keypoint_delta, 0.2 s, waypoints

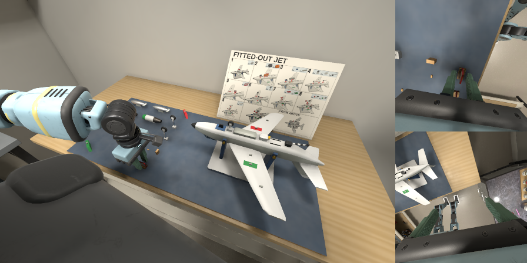R 410 128 37, 0 100 0, 88 0 -48, 110. L -198 458 287, -1 100 0, -36 -1 -93, 23. Base. Head 29 46. Camera 492, 0 72 69, 100 0 0

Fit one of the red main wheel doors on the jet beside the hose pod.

R500500500 L499500500510500522494499479 B500500500 E500499
